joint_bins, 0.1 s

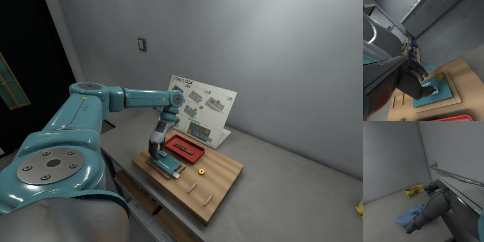R joints -3 26 29 140 61 -70 51, 425 -269 226, 36 77 -53, 92 -38 6, 96, tips 15 -12 123, 21 106 124, 4 106 125. L joints 84 80 -91 84 -70 106 35, 320 503 108, 0 0 -100, 86 51 0, 30, tips 19 -25 124, 24 -70 125, 5 -69 125. Torso joints 295. Base. Head 55 34. Camera 125 72 570, 48 68 -55, 82 -58 0

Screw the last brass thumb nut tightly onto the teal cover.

128 128 128 128 128 128 128 255 128 128 128 128 128 128 128 128 128 125 129 131 128 141 111 159 81 128 128 128 128 128 128 128 128 128 128 128 128 128 128 128
